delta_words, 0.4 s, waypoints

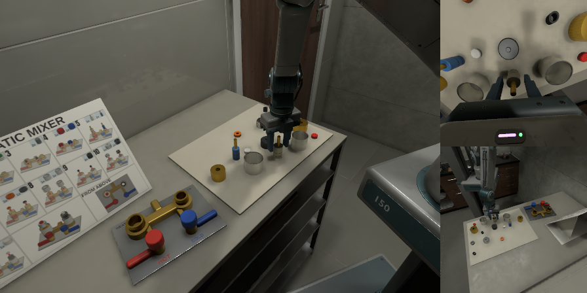R 144 518 639, -1 100 0, 93 1 36, 45. Base. Camera 571, -5 62 78, 100 8 0

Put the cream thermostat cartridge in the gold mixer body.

R down 1 tipaway 0 close 40 B500500500
